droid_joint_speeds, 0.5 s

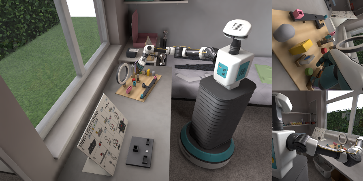R joints 28 69 64 94 -74 -86, 470 -645 50, 30 -23 -93, 61 79 0, 20, tips 15 22 124, 15 71 125, 6 43 74, -10 40 66, -21 39 60. Torso joints 261. Base. Camera 1141 722 1002, -32 -71 -63, -90 44 -4

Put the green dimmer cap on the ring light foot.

[-0.05, -0.05, -0.04, 0.00, 0.06, -0.06, 0.79, 0.000, 0.000, 0.000, 0.000, 0.000, 0.000, 0.000, 0.000, 0.000, 0.000, 0.000, 0.000, 0.000, 0.000, 0.000, 0.000, 0.000, 0.000, 0.000]
